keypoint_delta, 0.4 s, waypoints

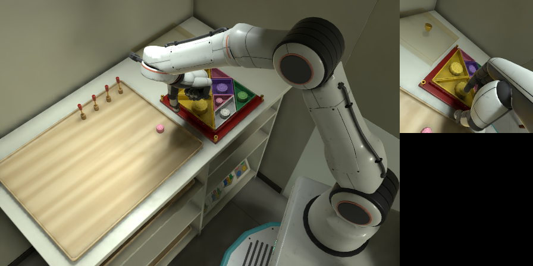R -8 937 800, -2 100 -5, 65 5 76, 30, tips 21 30 177, 23 102 178, 7 62 106, -14 57 94, -30 55 84. Base. Camera 1044, 4 81 58, 100 -4 0

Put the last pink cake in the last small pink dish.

R425527454514502498498498519t500500500i500500500m500500500r500500500l500500500 B500500500
